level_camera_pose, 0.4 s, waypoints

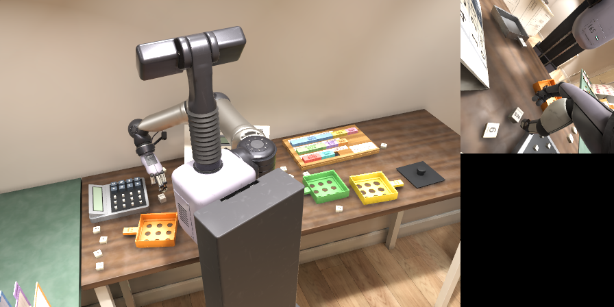R -286 921 1106, 0 100 0, 47 0 -88, 37, tips 13 14 104, 20 64 105, 6 64 105, -8 34 55. Base. Camera 995, -3 59 81, 100 5 0
R429730526500600500547500412037t500500500i500500500m500500500r500500500 B500500500

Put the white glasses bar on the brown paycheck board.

R429742526500600500550500413036t500502500i500498500m500498500
